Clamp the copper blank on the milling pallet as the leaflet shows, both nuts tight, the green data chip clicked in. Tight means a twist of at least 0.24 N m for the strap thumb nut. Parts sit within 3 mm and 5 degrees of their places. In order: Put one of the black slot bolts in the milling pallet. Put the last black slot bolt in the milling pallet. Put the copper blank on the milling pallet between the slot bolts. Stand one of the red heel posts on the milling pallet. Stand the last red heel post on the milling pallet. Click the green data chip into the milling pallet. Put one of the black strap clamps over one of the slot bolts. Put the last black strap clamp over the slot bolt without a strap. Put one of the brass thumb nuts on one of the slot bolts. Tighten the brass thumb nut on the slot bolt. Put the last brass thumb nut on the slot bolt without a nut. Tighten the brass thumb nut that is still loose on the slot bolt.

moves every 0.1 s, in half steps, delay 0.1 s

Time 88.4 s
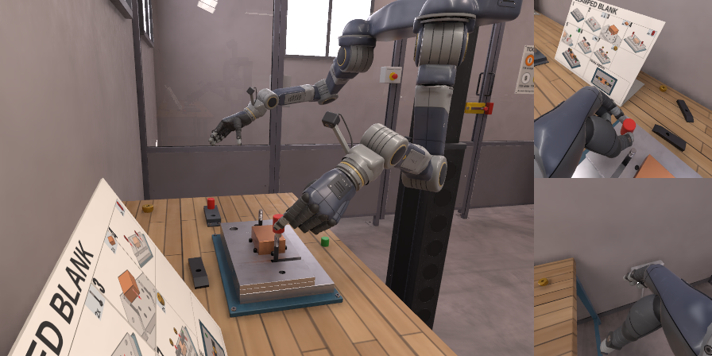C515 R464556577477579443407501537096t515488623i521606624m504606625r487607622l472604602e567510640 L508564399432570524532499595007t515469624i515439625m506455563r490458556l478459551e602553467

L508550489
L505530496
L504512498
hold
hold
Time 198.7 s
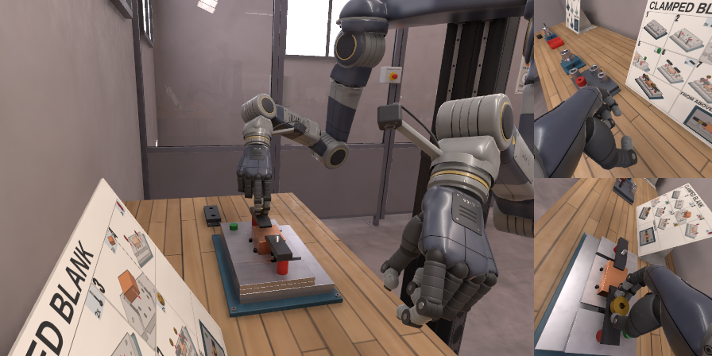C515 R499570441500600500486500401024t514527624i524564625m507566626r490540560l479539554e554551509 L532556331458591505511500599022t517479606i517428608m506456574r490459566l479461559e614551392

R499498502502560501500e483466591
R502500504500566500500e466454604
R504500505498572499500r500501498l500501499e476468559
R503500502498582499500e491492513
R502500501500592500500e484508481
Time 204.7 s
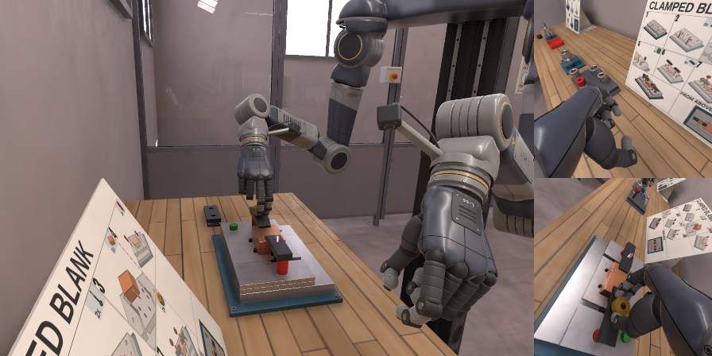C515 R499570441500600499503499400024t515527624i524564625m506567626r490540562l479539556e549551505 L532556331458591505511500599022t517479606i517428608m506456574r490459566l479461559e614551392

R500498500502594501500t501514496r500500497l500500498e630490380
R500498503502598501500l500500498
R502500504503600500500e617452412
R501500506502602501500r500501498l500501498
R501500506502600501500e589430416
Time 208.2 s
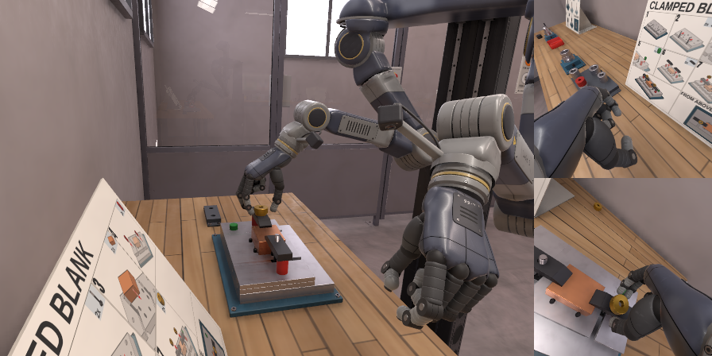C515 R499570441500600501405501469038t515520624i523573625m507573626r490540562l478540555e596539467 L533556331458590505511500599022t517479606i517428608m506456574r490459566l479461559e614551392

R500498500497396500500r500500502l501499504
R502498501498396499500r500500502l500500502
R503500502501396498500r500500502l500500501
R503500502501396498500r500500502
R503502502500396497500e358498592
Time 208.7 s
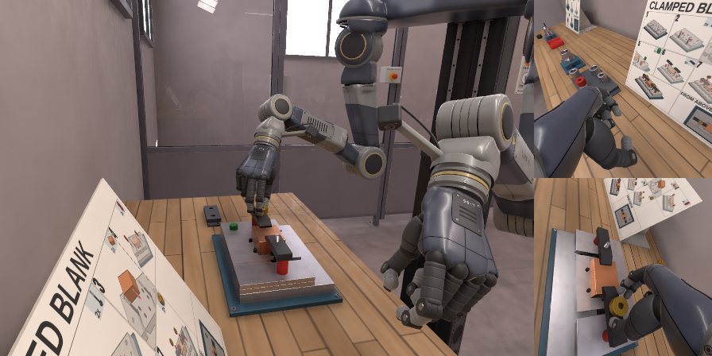C515 R498570441499600501483500401039t515520624i523573625m507573626r490540565l479539559e562553493 L532556331458591505511500599022t517479606i517428608m506456574r490459566l479461559e614551392

R502502504500396497500
R501504508501398498500
R503502502500396497500
R503500502500400497500e373442524
R502498501501416498500e386434523
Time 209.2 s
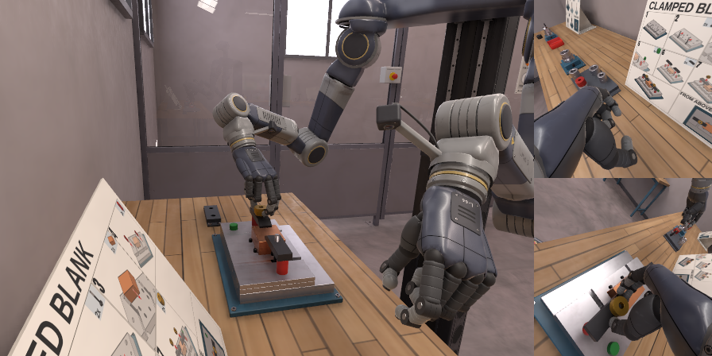C515 R498570441500600500566500425039t515520624i523573625m507573626r490540566l479539559e533547507 L532556331458591505511500599022t517479606i517428608m506456574r490459566l479461559e614551392

R502500501500436500500e408436517
R503500502500464500500
hold
hold
hold
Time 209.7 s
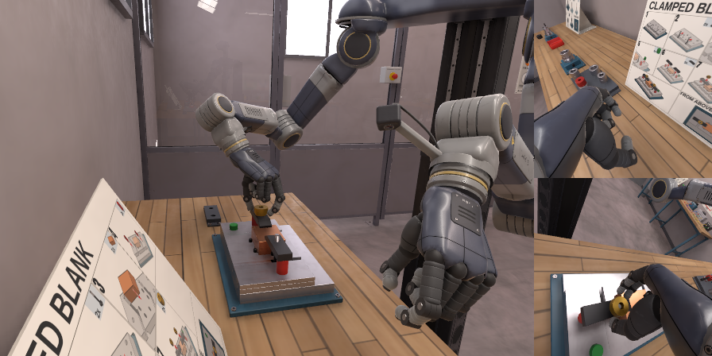C515 R498570441500600500590500457039t515520624i523573625m507573626r490540566l479539559e514535510 L532556331458591505511500599022t517479606i517428608m506456574r490459566l479461559e614551392

Rt500505500i500497500m500495500e491492506
Ri500496500
R502500501500502500500t500505500i500496500m500494500e491488508
R502500501500504500500t500504500i500496500m500494500e493490510
R502498501500510500500t500499500i500496500m500494500e500496510
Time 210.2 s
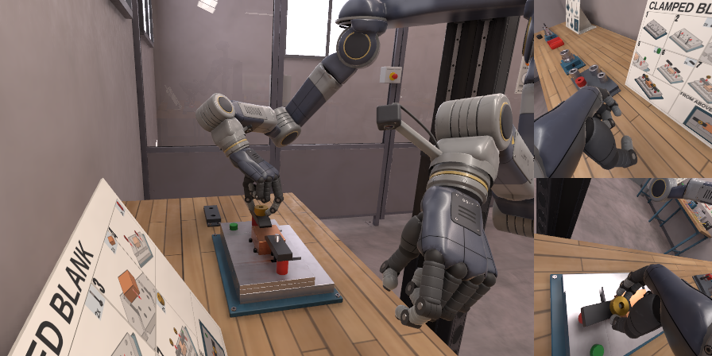C515 R498570441500600500589500455029t515524624i523569625m507568626r490540566l479539559e513533512 L532556331458591505511500599022t517479606i517428608m506456574r490459566l479461559e614551392

R502498501500516500500i500496500m500499499
R502500501500534500500i500496500
R502500501500554500500i500496500
R502498501500576500500t501505499i500499500m499496499
R502498501500594500500t501512498i499497499m499493499r500500498l500500498e610558502
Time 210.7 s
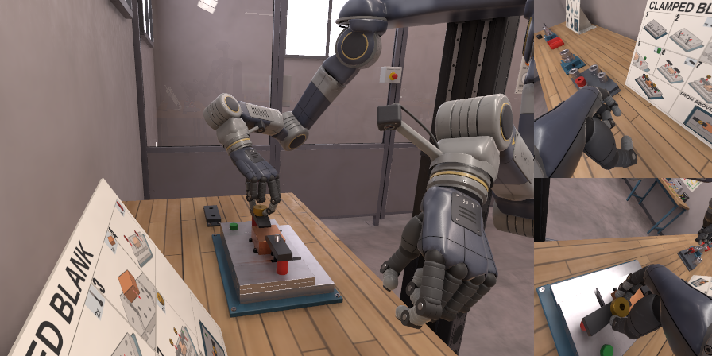C515 R498570441500600501563500423027t515523624i524564625m507567625r490540566l479539559e524539516 L532556331458591505511500599022t517479606i517428608m506456574r490459566l479461559e614551392

R502500501499600502500t502517496i499495498m499490497r500500497l501500497
R502500501499596502500t501516496i499493498m500489496
R500500500500574500500i499493498r500500497l501501497
R499500502502552501500r500500497
R499500502502540501500t501512497i499495498m500490496l500500498
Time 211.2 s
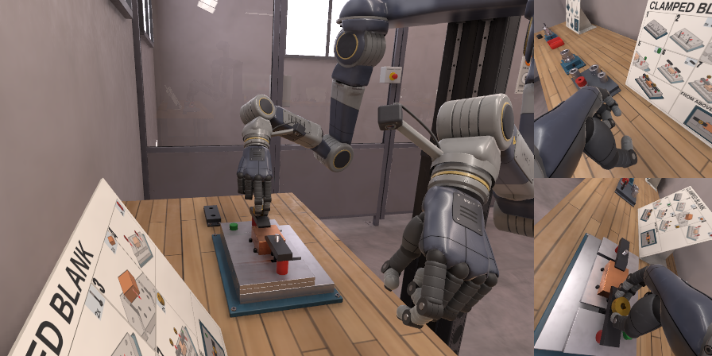C515 R499570441500600499492499400023t515527624i524564625m507567626r490540561l479540555e556552504 L533556331458591505511500599022t517479606i517428608m506456574r490459566l479461559e614551392

R499498502502538501500t500509498i499496499m499491497r500500497l500500498e580508380
R499496502502538501500t500511497i499495498m499490496l500500498
R500498503500556500500t499513496i499494498r500501497l500501498e584478388
R500500503500578500500t499515496i499493498m500489496l500501498e600464415
R502500507502594501500
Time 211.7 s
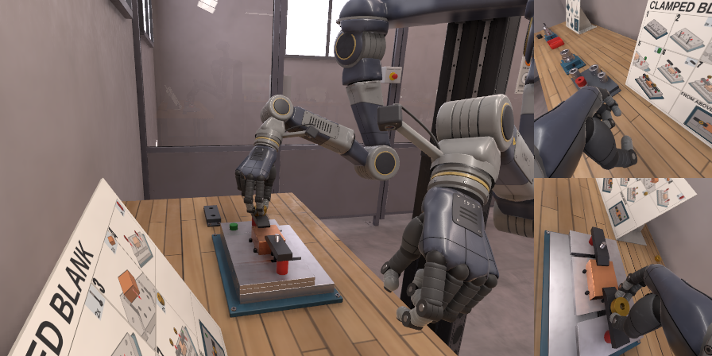C515 R498570440501600499451499413024t516526624i524564625m506566625r490541558l479541552e574551477 L532556331458591505511500599022t517479606i517428608m506456574r490459566l479461559e614551392

R502500507503600500500t499512497i499496499m500491497r500501499l500501499
R502500507503598500500t499510498i499497499m500492497e588414413
R501502506503594500500t499511498r499501499
R502502507503592500500t500513497i499495499m499490497r499501499
R502502507503590500500t500515496i499494498m499489496r500502499
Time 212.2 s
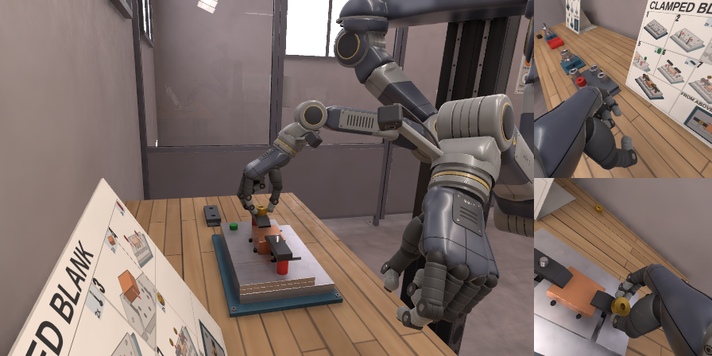C515 R498570441501600499401501486024t515526624i524564625m507567626r490542556l478542551e599530454 L532556331458591505511500599022t517479606i517428608m506456574r490459566l479461559e614550392

R502500504503586500500e500418426
R502500504502574501500r500501500e486474468
R502500504502560501500e481520499
R502500507503534500500t499511497i499495499m500489496
R502500507501512498500t499508498i499496499m500491496
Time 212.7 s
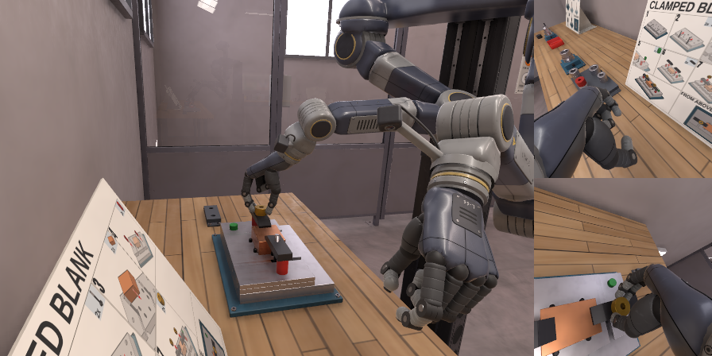C515 R498570441499600500414500551023t515527624i524564625m506567626r490543556l478542551e600516440 L532556331458591505511500599022t517479606i517428608m506456574r490459566l479461559e614551392

Rt499511497m499490496
Rt499513497i499495499
R502498504500500500500t500515496i499494498m499489496
hold
R502500504
Ri499495499
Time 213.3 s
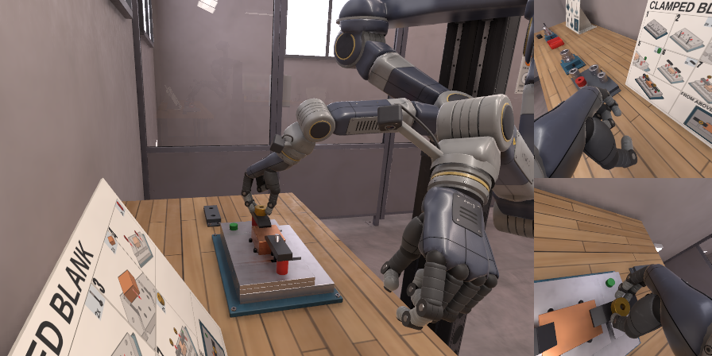C515 R498570441499600500415500553023t515526624i524563625m506566625r490543556l478542551e599517440 L532556331458591505511500599022t517479606i517428608m506456574r490459566l479461559e614551392

Rt500512497i499496499m500491497
Rt500505499i500499500m500497499
R504500505501498498500t500499500i500501500m500501500e500514510
R505500506501494498500t500498500i500502500m500502500e500522517
R504500505498490499500t500497500i500503500m500503500e501526523
R502502504498472499500t499496500i500504500m500504500e503546547
R502502504500448500500t499496500i499506500m500505500r500500503l500500502e505552561
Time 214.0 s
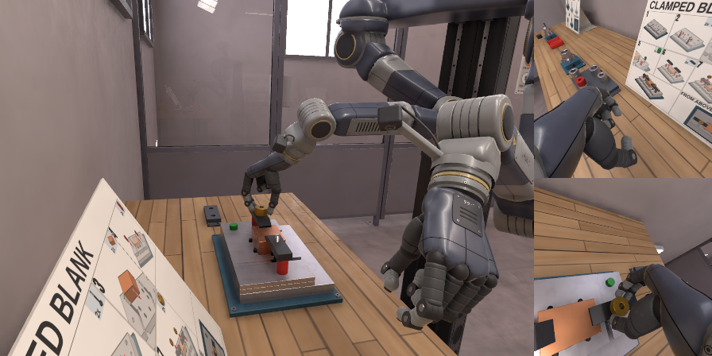C515 R498570441500600500412500548030t515523624i524567625m506569626r490543556l478542551e600524446 L533556331458590505511500599022t517479606i517428608m506456574r490459566l479461559e614551392

R503502502500426500500t500498500i499506500r500498506l501498505
R502500501498410499500r500499504l500499503e490560577
R499498502500404500500r500498505l501498505
R499498502500402500500r500499504
R499498502498400499500r500498503e426570584
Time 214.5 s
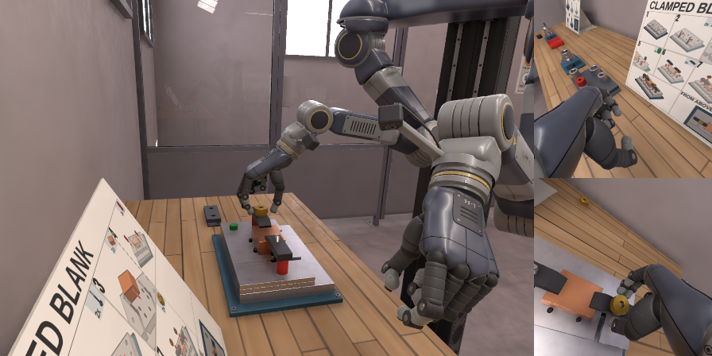C515 R499570441500600501404500473038t515520624i523573625m506573626r490541562l479540557e594541468 L533556331458590505511500599022t517479606i517428608m506456574r490459566l479461559e614551392

R499498502498396499500r500500502l500500502
R502498501498396499500r500500502
R503500502498396499500
R502500504498396499500
R502502504501396498500e355504607
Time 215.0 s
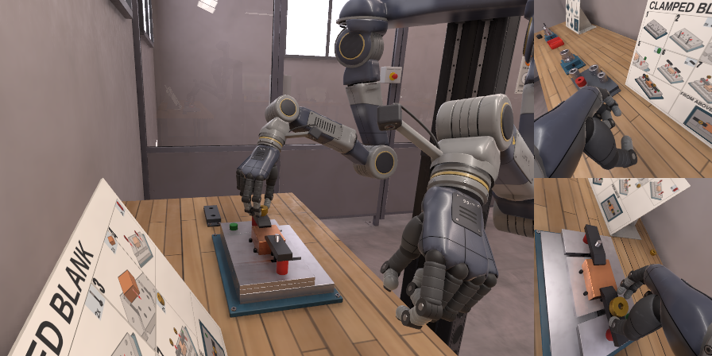C515 R498570441499600500468500405038t515520624i523573625m506573626r490540566l479539559e565553491 L532556331458591505511500599022t517479606i517428608m506456574r490459566l479461559e614551392

R502502504501396498500
R502504507501398496500
R502502504500398497500
R502502504501398498500
R502500501501410498500e388440514
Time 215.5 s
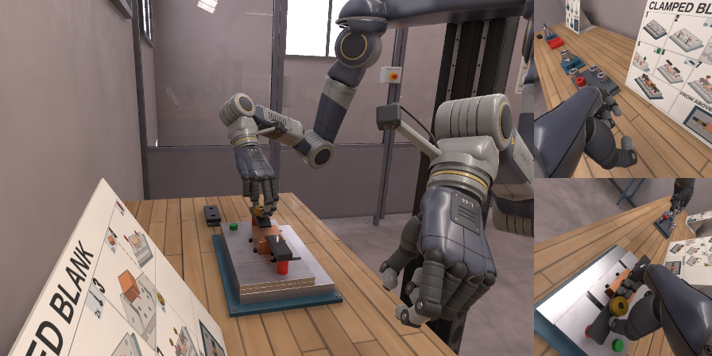C515 R498570441499600500561500421038t515520624i523573625m506573626r490540566l479539559e528544508 L532556331458591505511500599022t517479606i517428608m506456574r490459566l479461559e614551392

R502498501498428499500e401434517
R500500503500456500500e435452511
R502500501500484500500
hold
R503498502
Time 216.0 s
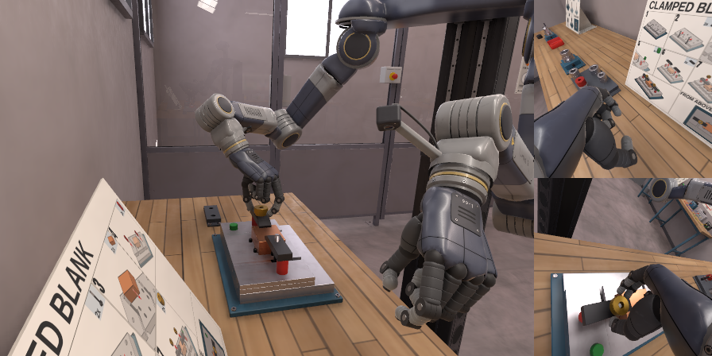C515 R498570441500600500590500457038t515520624i523573625m506573626r490540566l479539559e514534511 L532556331458591505511500599022t517479606i517428608m506456574r490459566l479461559e614551392

Rt500501500i500499500m500497499
Rt500505500i500496500m500494499
Re492490504
R502500501500502500500t500504500i500496500m500495500
R502500501500504500500t500504500i500496500m500496500e491490508
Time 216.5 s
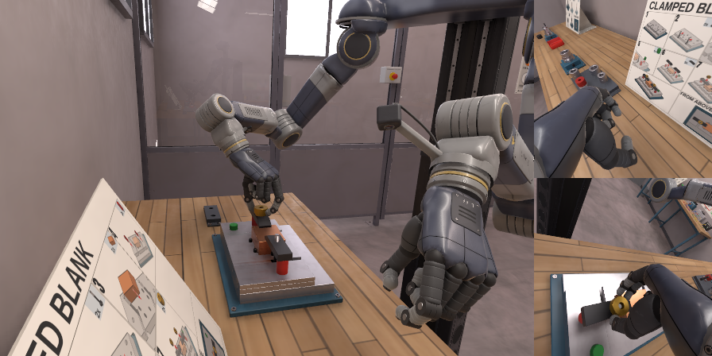C515 R498570441500600500590500456030t515524624i523570625m506568625r490540566l479539559e513533512 L532556331458591505511500599022t517479606i517428608m506456574r490459566l479461559e614551392

R503500500500508500500t500499500i500496500m500501500e496494509
R502498501500512500500i500496500
R502498501500528500500t500504499i500499500m500498499
R502500501500548500500t501512498i500497499m500494499r500500497l500500498
R503500502500570500500t501511498i500498499l501500497
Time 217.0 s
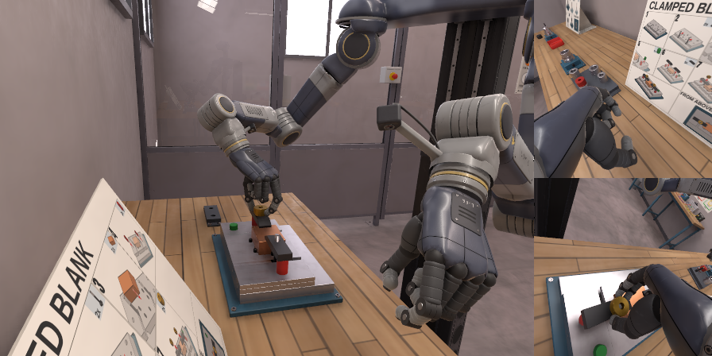C515 R498570441500600500581500441027t515524624i524566625m506567625r490540566l479539559e518536515 L532556331458591505511500599022t517479606i517428608m506456574r490459566l479461559e614551392

R504498501500588500500r500500497
R504500501500598500500t502510498i499496499m499493498r500500497l501501497
R502500501500600500500t502511498i499495499r500500497
R502498501502582501500t502513497i499494499m500492497r500500497l500500498
R500498500502556501500t502515496i499494498m500491497r500500497l500500498
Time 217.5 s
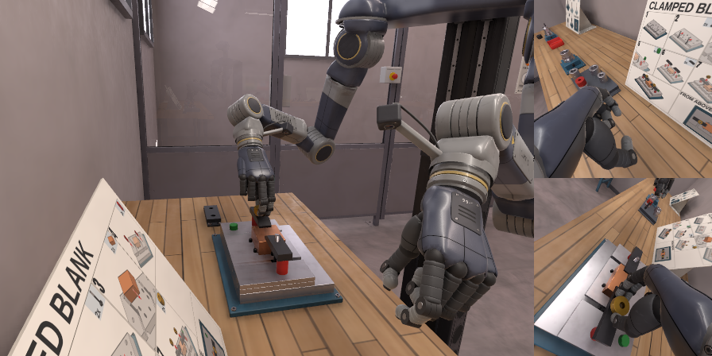C515 R498570441501600499509499400025t515527624i524566625m506567625r490540561l479540555e549550510 L532556331458591505511500599022t517479606i517428608m506456574r490459566l479461559e614551392

R500500500500540500500l500500498e573520427
R500498500500536500500t502510498i499496499m500493498r500501497l500501498
R502498501502536501500t502511497l500501498e587502355
R502498501502544501500t501512497i499495499m499492497e589484359
R504498501502566501500t500514496i499493498m499491496r499501499l500501499e594470403
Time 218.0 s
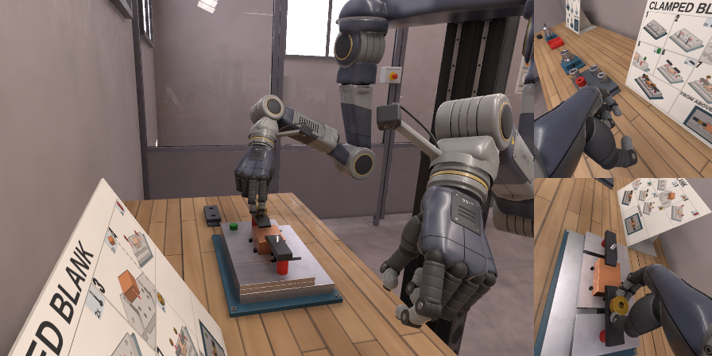C515 R498570441500600499474499404025t516527624i524567625m507567626r490541557l479541552e567553486 L532556331458591505511500599022t517479606i517428608m506456574r490459566l479461559e614551392

R503500502502588501500t501516496m499490496
R504500505500598500500r500501499
R504500505502600501500r500502499
R502500504503598500500
R500500503503594500500
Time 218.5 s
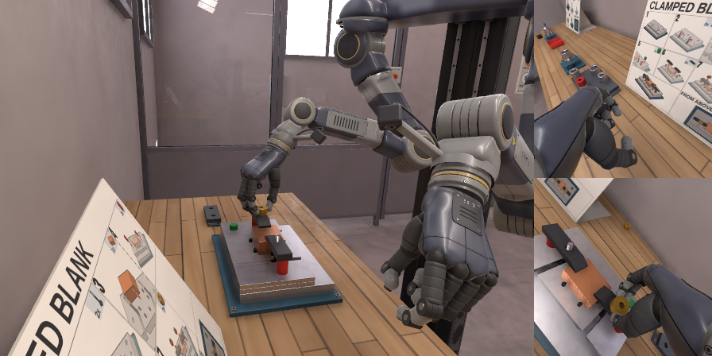C515 R498570441501600499412500452024t515527624i524566625m506567625r490542556l478542551e594538461 L533556331458591505511500599022t517479606i517428608m506456574r490459566l479461559e614551392

R502500504502590501500
R503500502502588501500
R502500501502580501500e493438445
R499498502502570501500e482502487
R499498504502548501500t500512497i499494499m500491497e484528505
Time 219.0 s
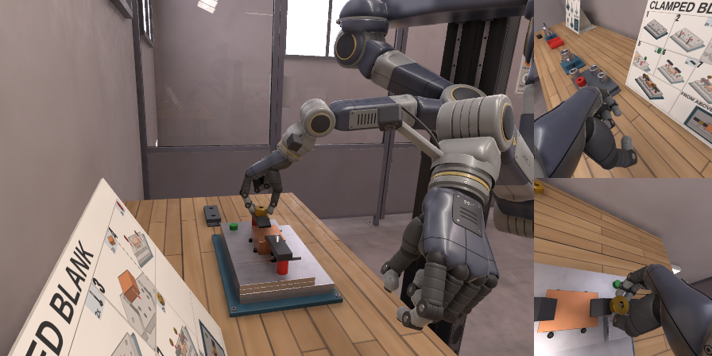C515 R498570441501600499406501533024t516528624i524567625m506567625r490543556l478542551e601513439 L532556331458591505511500599022t517479606i517428608m506456574r490459566l479461559e614551392

R501498506502520501500t500510497i499495499m500492497
Rt500512497i499494499
Rt501515496i499494498m500491497
hold
Rt500507498i499497499m500496498
Rt500499500i500501500m500501500e497514508
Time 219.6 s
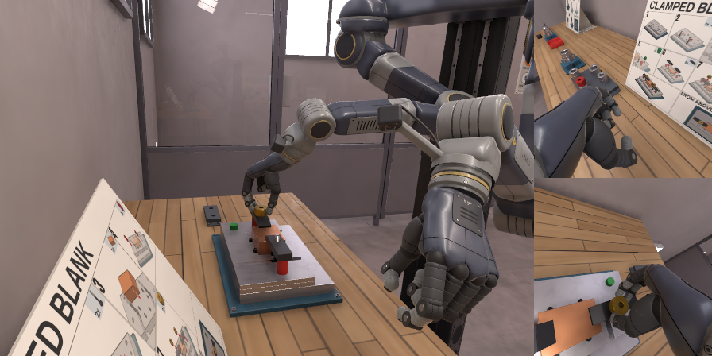C515 R498570441500600500415500553024t515527624i524566625m506566625r490543556l478542551e599517440 L532556331458591505511500599022t517479606i517428608m506456574r490459566l479461559e614551392

R500500503500496500500t500498500i500502500m500502500
R500500503500494500500t500497500i500503500m500503500e498520516
R502500504500478500500t500497500i500504500m500504500e502542541
R503500502500452500500t500496500i500505500m500505500r500498502l500499502e505556564
R502502501498428499500r500499504l501498503
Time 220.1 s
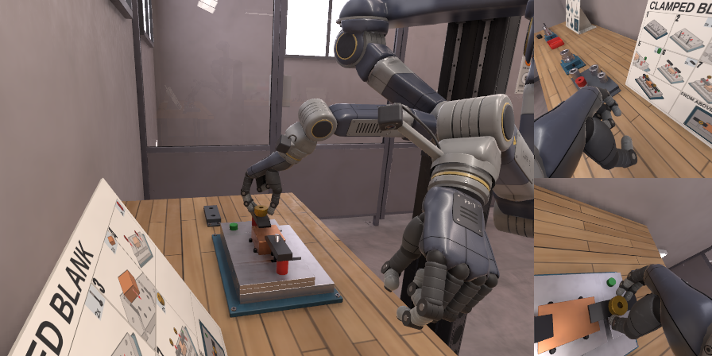C515 R498570441500600500409500542033t516523624i524570625m506570625r490543556l478542551e600523445 L533556331458590505511500599022t517479606i517428608m506456574r490459566l479461559e614551392

R500500503498410499500r500498507l501498506
R500498503500402500500t499499500l500499504
R499498502499402502500r500500504
R499498502498400499500r500500502l500500502
R499498502498394499500r500500502
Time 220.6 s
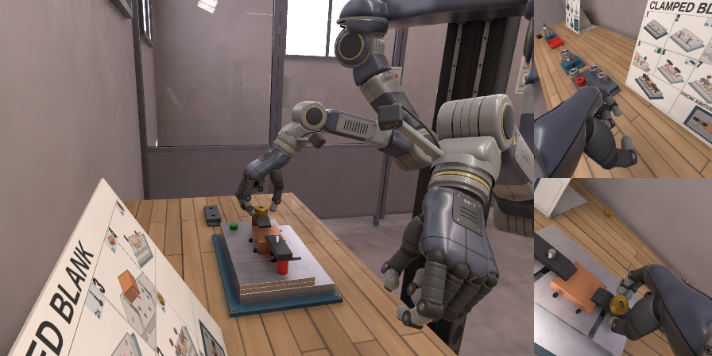C515 R498570441500600500414500450038t515520624i524573625m506573625r490541564l478540557e591544472 L533556331458590505511500599022t517479606i517428608m506456574r490459566l479461559e614551392

R500500500498388499500
R502500501498388499500r500499501l501500501
R500500503498390499500r500499501
R502500504500390497500e347500611
R504502505501388498500l500500501
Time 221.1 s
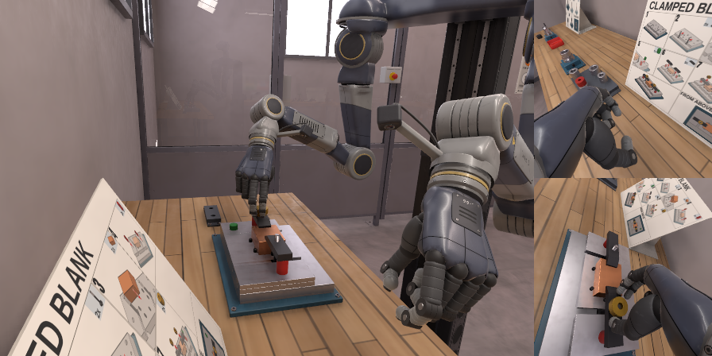C515 R498570440499600500490500400038t515520624i524573625m506573625r490540565l479539559e564553492 L532556331458591505511500599022t517479606i517428608m506456574r490459566l479461559e614551392

R502504507501388498500
R502500504500388497500
R500500503500404497500e381446517
R502500501500426497500e405446512
R502500501500458500500
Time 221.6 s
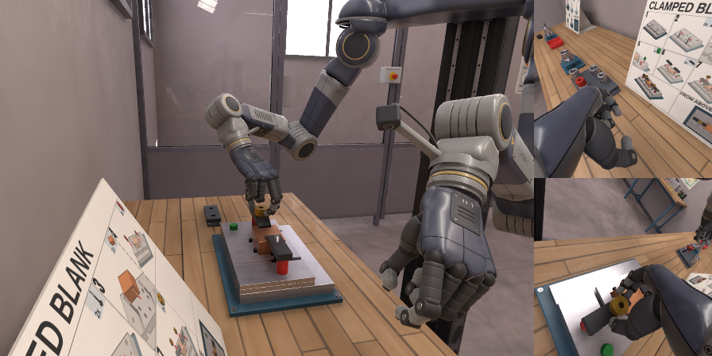C515 R498570441500600500578500437038t515520624i524573625m506573625r490540566l479539560e525543509 L532556331458591505511500599022t517479606i517428608m506456574r490459566l479461559e614551392

R503500502500486500500
hold
R502498501
Rt500504500i500498500m500497500
Rt500505500i500496500m500495500
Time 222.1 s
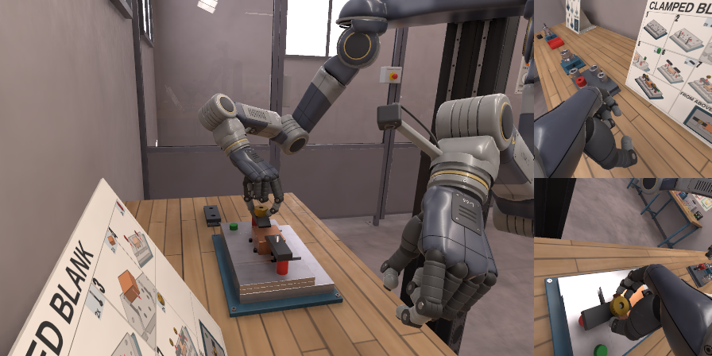C515 R498570441500600500585500447038t515520624i524573625m506573625r490540566l479539560e519538509 L532556331458591505511500599022t517479606i517428608m506456574r490459566l479461559e614551392

R502500501t500505500
Rt500505500i500496500m500495500
Rt500504500i500496500m500495500
Rt500501500i500496500m501500500
Rt500499500i500496501
R502500501500512500500t501507499i499499500m500496499e501496513
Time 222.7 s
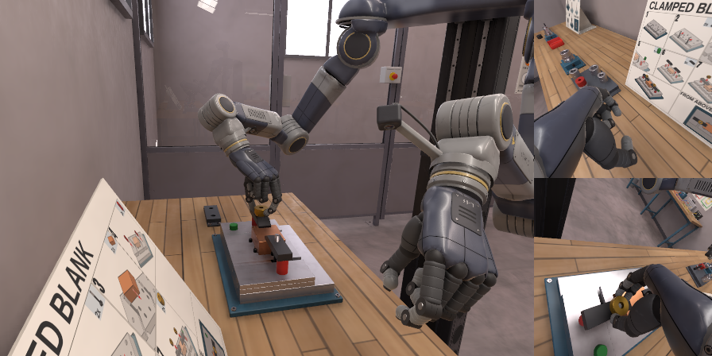C515 R498570441500600500585500447027t515525625i524567625m506568626r490540566l479539560e519538509 L532556331458591505511500599022t517479606i517428608m506456574r490459566l479461559e614551392

R502500501500526500500t502519495i498494498m499489497r500501498l500500498e509498524
R502498501500538500500t503526492i498491497m499487496r500500497
R503498502500546500500t503524492i499490496l501500497
R502498501500548500500i499489497m500487495r500500497e549524511
R503498500500548500500r500500497l501501498
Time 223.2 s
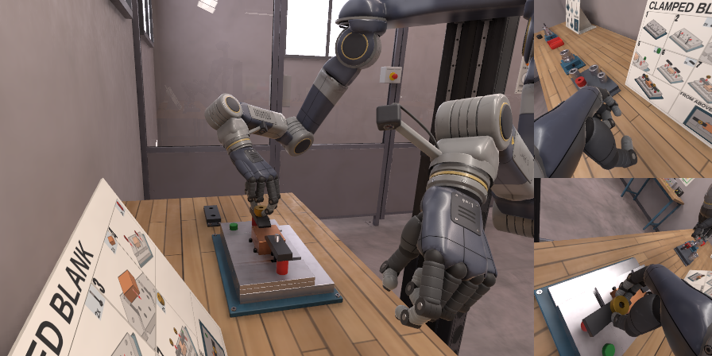C515 R498570441500600500564500423023t514528624i524566625m506567626r490540563l479540557e527542514 L532556331458591505511500599022t517479606i517428608m506456574r490459566l479461559e614551392

R503498500500548500500l501500498
R502498501500548500500r500500497l500500498
R502498501502548501500
R502498501502546501500r500501497l500500498
R502498501499546502500
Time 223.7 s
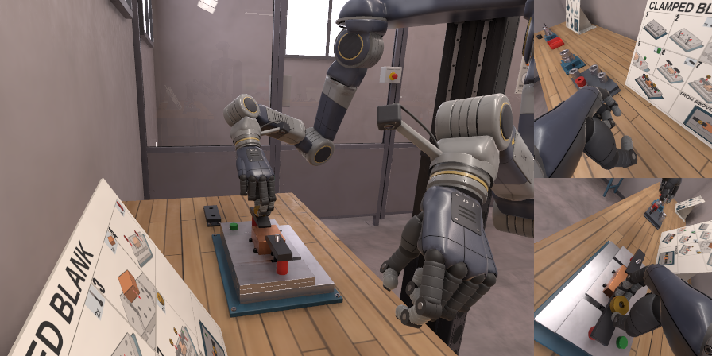C515 R498570441501600500524500403023t514528624i524566625m506567626r490540559l479540554e544549510 L532556331458591505511500599022t517479606i517428608m506456574r490459566l479461559e614551392

R502498501499548502500l500501498
R502498501500548500500
R502498501502548501500r499501499
R502498501502548501500e580502405
R502498501500548500500t504524492i498488497m499486495r500501499l500501499
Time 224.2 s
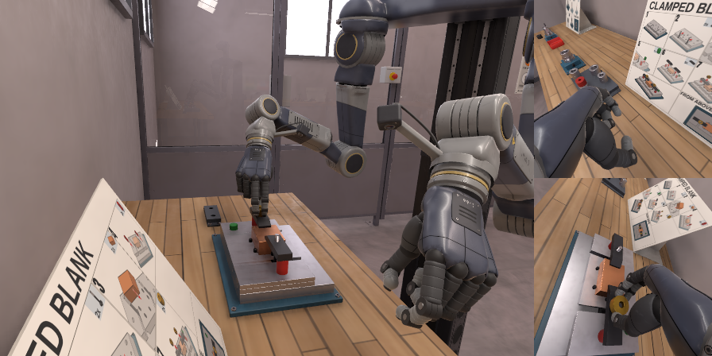C515 R498570441500600499479499402023t514528624i525566625m507567626r490541557l478541552e566553489 L532556331458591505511500599022t517479606i517428608m506456574r490459566l479461559e614551392

R502498501500548500500t504528490i497487496m499485494r500501499
R500498503502548501500t506531488i497486495m499483493
R500498503502546501500t506532487i497485494r500501499e560474442
R500498503502548501500t507532487
R500498503500548500500i497485495
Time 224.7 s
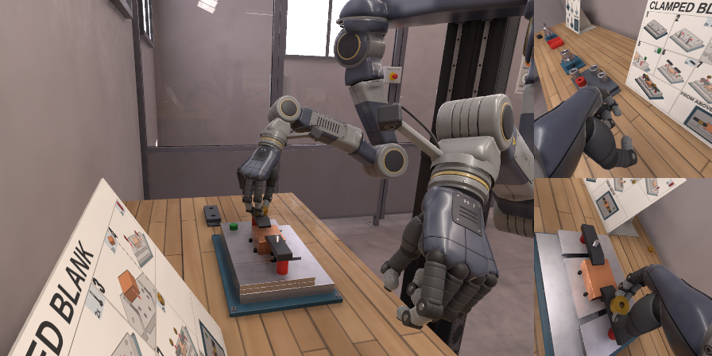C515 R499570441500600499442500418023t513528624i524565625m506567626r490542556l478542551e581548475 L532556331458591505511500599022t517479606i517428608m506456574r490459566l479461559e614551392

R499498504500546500500
R499498504502540501500e536472464
R499498504502530501500
R499498504500516500500
Rt510532487m499482492
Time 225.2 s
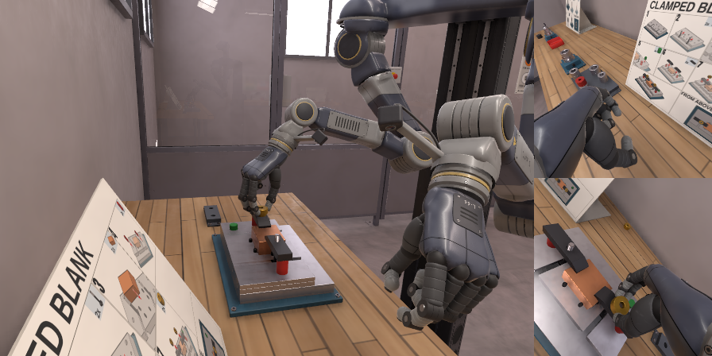C515 R499570441500600500415500447022t511529624i524565625m506567626r490543556l478542551e593540464 L533556331458591505511500599022t517479606i517428608m506456574r490459566l479461559e614551392

hold
hold
R498498506502514501500t511532487
R498498506500528500500
R499498504500536500500e526464462
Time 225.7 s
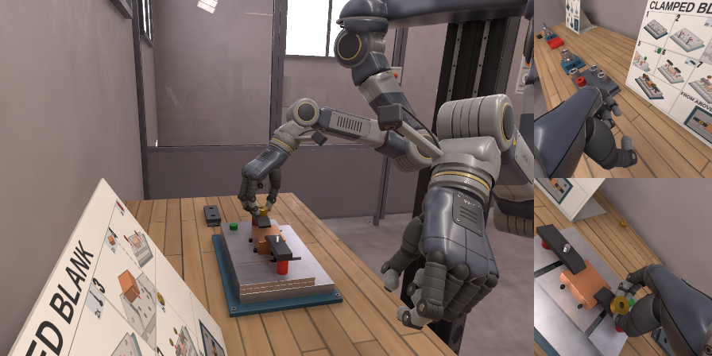C515 R499570441500600500411500454022t512528624i524565625m506567626r490543556l478542551e595538462 L533556331458591505511500599022t517479606i517428608m506456574r490459566l479461559e614551392

R499498504500542500500
R498498506500544500500t512532487
R500498507502544501500
R500498507502536501500
R500498507500526500500t514532487
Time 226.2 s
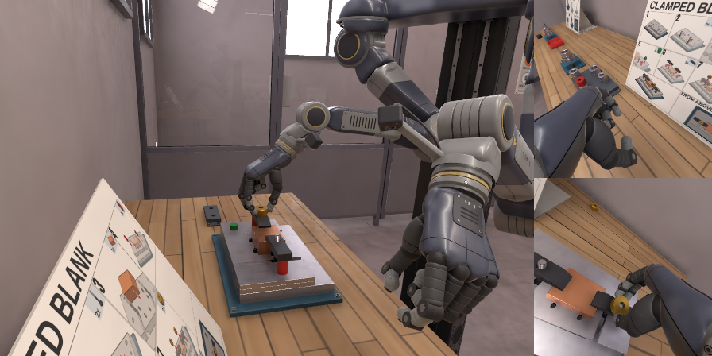C515 R499570440500600500401500486022t510529624i525565625m506567626r490543556l478542551e601528453 L533556331458591505511500599022t517479606i517428608m506456574r490459566l479461559e614551392

R498498509500516500500
Rt517532487m499481492
hold
hold
R500500503500500500500t518533486i496485494
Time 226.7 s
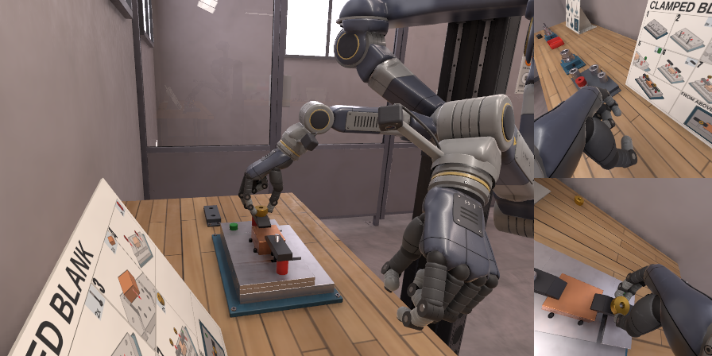C515 R498570440500600500400500496022t510529624i525564625m506567626r490543556l478542551e602525450 L533556331458590505511500599022t517479606i517428608m506456574r490459566l479461559e614551392

hold
hold
hold
R500500503500500500500t519533486
hold
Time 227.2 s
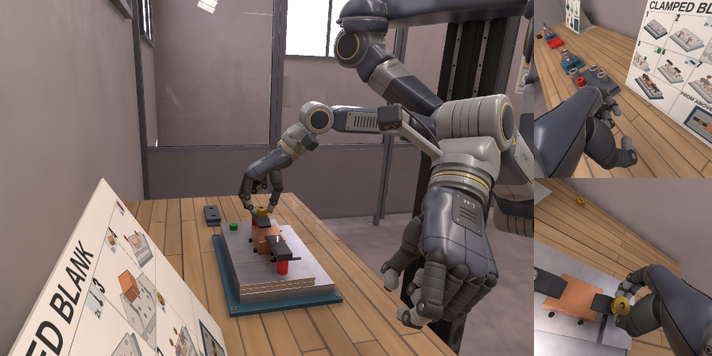C515 R498570440499600500400499495022t510528624i524564625m506567626r490543556l478542551e602525450 L532556331458591505511500599022t517479606i517428608m506456574r490459566l479461559e614551392

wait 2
Rt513524492i497489497m499486495
Rt504507499i499497499m500496499
Rt500499500i500501500m500501500
Rt501498500i500502500m500502500
Rt502497500i500504500m500503500
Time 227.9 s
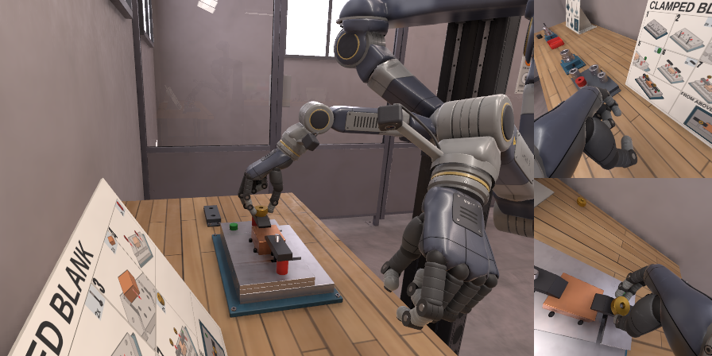C515 R498570440499600500400499495027t510526624i525566625m506569626r490543556l478542551e602525450 L532556331458591505511500599022t517479606i517428608m506456574r490459566l479461559e614551392

Rt502496500i500504500m500504500r500500501
Rt503491500i500510500m500507500r500499502l500500503
Rt503493500i499507500m500504499r500498506l500499504
Rt503497500i499504500r500499504l501498506
Rr500499506l501499503
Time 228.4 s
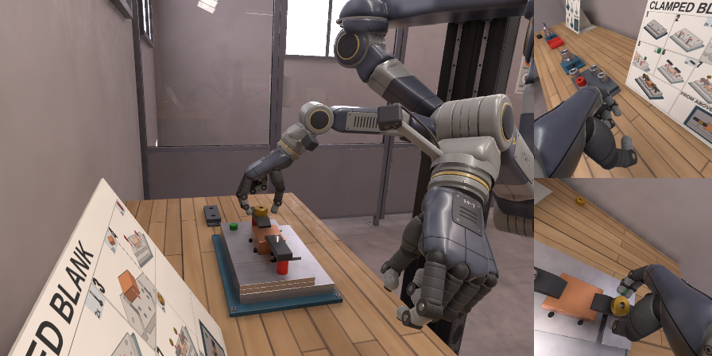C515 R498570440499600500400499495043t514518624i524576625m506575625r490541560l478541555e602525450 L532556331458591505511500599022t517479606i517428608m506456574r490459566l479461559e614551392

Rr500499505
Rl500500502
hold
Rr500500501
hold
Rl500499501
hold
R500498503500504500500
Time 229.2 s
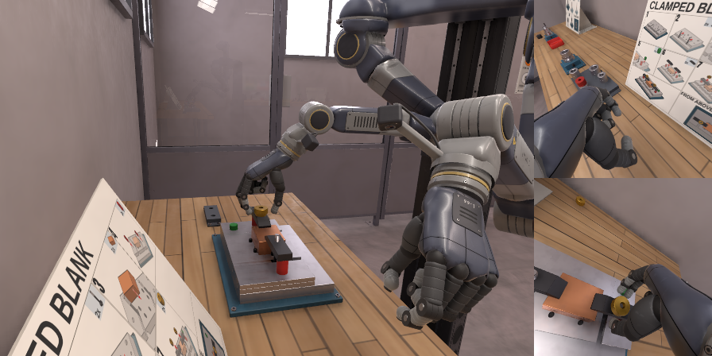C515 R498570440499600500400499495042t515518624i524575625m506575625r490540566l478539559e602525450 L533556331458591505511500599022t517479606i517428608m506456574r490459566l479461559e614551392

R498498503501506498500
R499500502l501500500
hold
hold
R500496503
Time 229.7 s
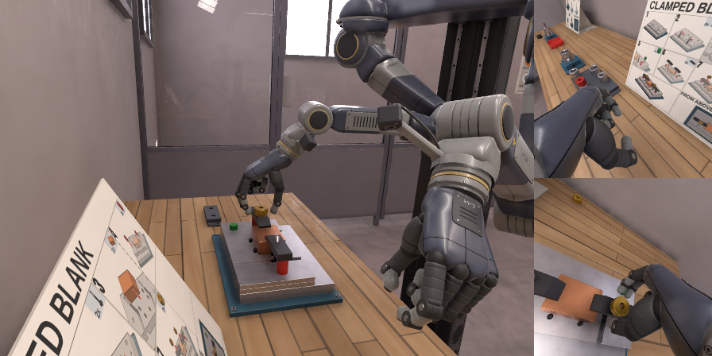C515 R498570440500600500400500498042t515518624i524575625m506575625r490540566l479539559e601524449 L532556331458591505511500599022t517479606i517428608m506456574r490459566l479461559e614551392

R500478507
R495458514497500500500e488514503
R476450532487500501500e460538508
R459454549478500499500e430548498
R458466546478498499500e428544497
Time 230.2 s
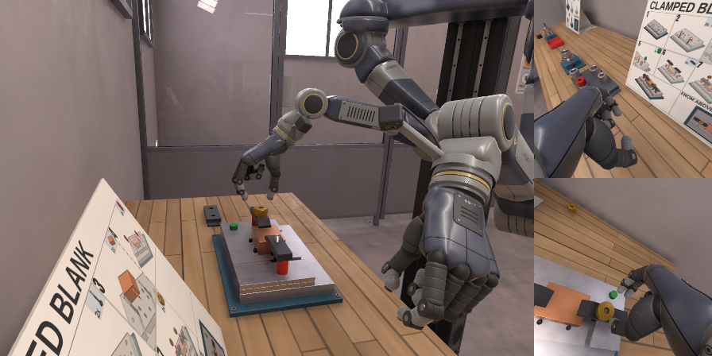C515 R495562445500600494400500498042t515518624i524575625m506575625r490540566l479539559e598528450 L533556331458590505511500599022t517479606i517428608m506456574r490459566l479461559e614551392

R468478534486498499500e441540509
R477484528488500499500e453538517
R481486526487500501500e455534521
R479486525489500502500e450546548
R477486525489500502500e442566606
